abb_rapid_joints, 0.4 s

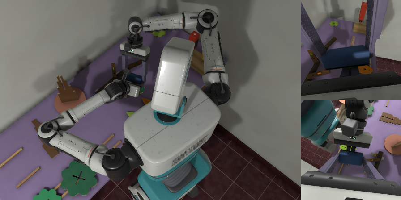R joints 113 33 -106 94 -46 83 121, 394 -80 240, -32 27 -91, 88 44 -18, 89. L joints 77 28 -86 121 -118 52 -142, 386 -107 158, 20 -68 -71, -88 -44 18, 3. Torso joints 384. Base. Camera -269 353 1422, 38 -31 -87, -60 -80 2
T_ROB_R: MoveAbsJ [113.2,33.0,-105.9,94.4,-46.5,82.8,121.4], vmax, fine, tool0;
T_ROB_R: g_MoveTo 88.8;
T_ROB_L: MoveAbsJ [76.5,27.8,-86.0,120.6,-117.6,51.6,-141.9], vmax, fine, tool0;
T_ROB_L: g_MoveTo 2.8;
Set_torso [383.9];
Set_base [0.0,0.0,0.0];

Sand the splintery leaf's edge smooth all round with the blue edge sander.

T_ROB_R: MoveAbsJ [113.7,31.5,-105.4,95.0,-46.1,82.3,123.2], vmax, fine, tool0;
T_ROB_R: g_MoveTo 78.9;
T_ROB_L: MoveAbsJ [77.0,27.8,-85.8,120.5,-117.0,51.9,-142.0], vmax, fine, tool0;
T_ROB_L: g_MoveTo 0.4;
